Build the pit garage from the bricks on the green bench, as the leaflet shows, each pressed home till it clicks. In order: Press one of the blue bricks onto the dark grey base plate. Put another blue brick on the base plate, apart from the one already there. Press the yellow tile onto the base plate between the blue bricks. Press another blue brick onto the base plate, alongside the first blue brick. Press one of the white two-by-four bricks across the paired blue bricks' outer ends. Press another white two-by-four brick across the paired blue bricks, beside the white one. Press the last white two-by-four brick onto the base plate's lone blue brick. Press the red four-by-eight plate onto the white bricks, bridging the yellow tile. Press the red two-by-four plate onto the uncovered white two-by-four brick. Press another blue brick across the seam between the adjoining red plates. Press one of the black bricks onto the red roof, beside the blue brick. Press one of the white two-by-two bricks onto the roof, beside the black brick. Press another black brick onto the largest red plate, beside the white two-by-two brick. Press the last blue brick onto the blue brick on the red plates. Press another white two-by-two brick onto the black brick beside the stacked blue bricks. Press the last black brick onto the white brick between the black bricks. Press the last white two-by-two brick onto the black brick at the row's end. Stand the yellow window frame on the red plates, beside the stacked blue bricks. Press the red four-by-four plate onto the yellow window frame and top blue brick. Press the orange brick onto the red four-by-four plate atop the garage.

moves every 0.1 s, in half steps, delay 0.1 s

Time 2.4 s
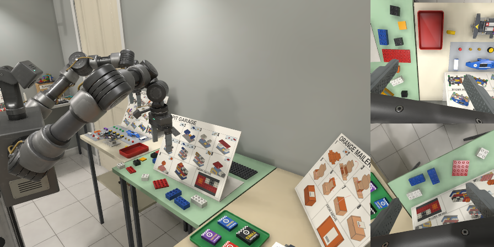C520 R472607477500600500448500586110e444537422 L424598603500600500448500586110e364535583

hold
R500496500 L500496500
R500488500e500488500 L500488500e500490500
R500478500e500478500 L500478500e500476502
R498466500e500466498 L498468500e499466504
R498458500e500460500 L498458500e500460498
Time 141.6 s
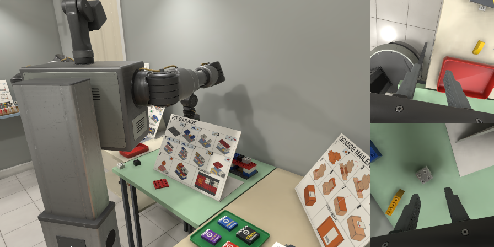C520 R496643588500600499421499438041e521549539 L390644583500600500574500567041e342537578

R401512579502504500500e364524553
R400510573e355524540
R394512537502502500500
R392514495502502500500
R400514450502504500500
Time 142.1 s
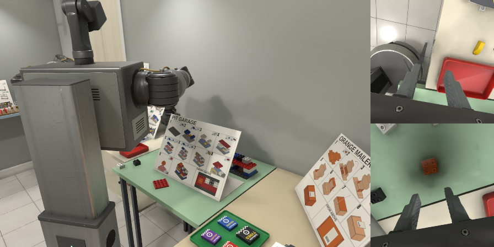C520 R468647600500600499420500440041e490554548 L390644584500600500574500567041e342537578

R415514419
R420514406500502500500e521508495
R418516404500502502500e500500502
R415518403e484504504
R418518404498504500500e474518502
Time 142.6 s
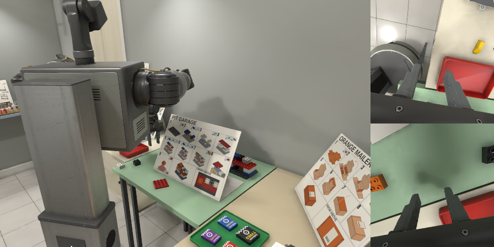C520 R445651577500600501418500442041e492556547 L390644583500600500574500567041e342537578

R425520409e469530499
R431524416498502500500e461532499
R443528433e462532497
R460530454500502500500e470528497
R478518474
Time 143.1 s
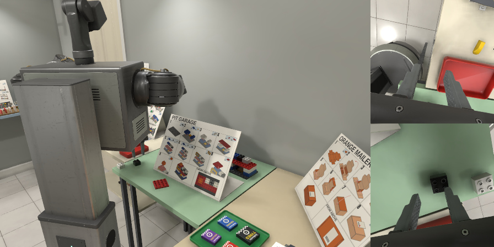C520 R428658557500600500417500444041e482564547 L390644583500600500574500567041e342537578

hold
hold
hold
R502524500
R504544499
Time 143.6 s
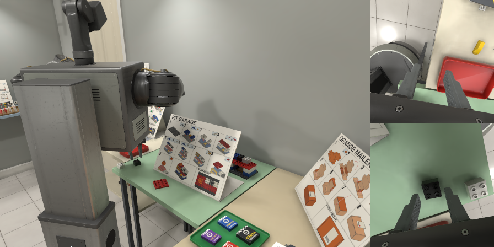C520 R428660556500600500417500445041e482566547 L390644583500600500574500567041e342537578

R502536500
R500516500500500500460
R500506498500500500460
R500500498500500500460
R500498500500500500468
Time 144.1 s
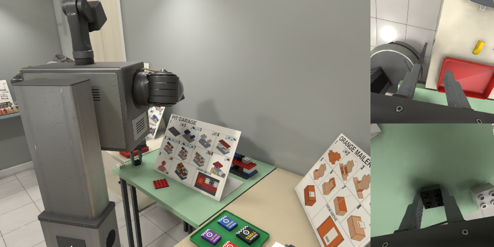C520 R428665556500600500417500445031e481569546 L390644583500600500574500567041e342537578

R503496503
R517484519
R533468537
R553464559500498500500
R568468580e542458502
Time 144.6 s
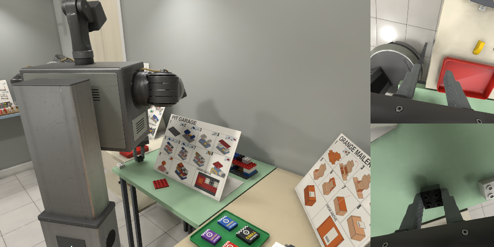C520 R434660564500600500417500444030e486564547 L390644583500600500574500567041e342537578

R577474591500498500500e535462502
R582476596500496500500e525466502
R585478599
R585478599502498500500
R587482597502498500500
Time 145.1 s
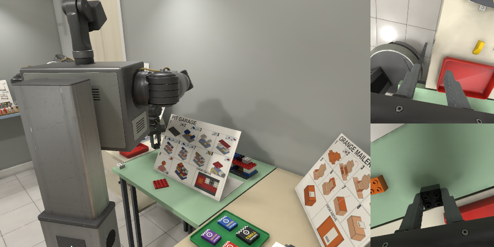C520 R456653589500600499418499442030e491557547 L390644583500600500574500567041e342537578

R589484588502496500500
R601484552
R611484509502496500500
R614484463e624468479
R607486430500498500500e642464465
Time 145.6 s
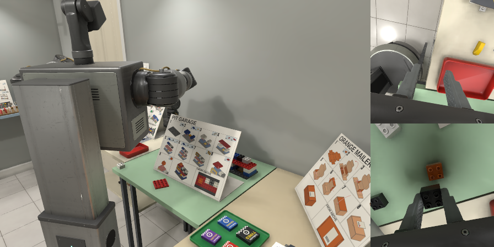C520 R483649598500600500420500439030e503553545 L390644584500600500574500567041e342537578

R602488416498498500500e638472449
R599490413498496500500e627478445
R598488417
R599490415498498500500
R600490417498498500500
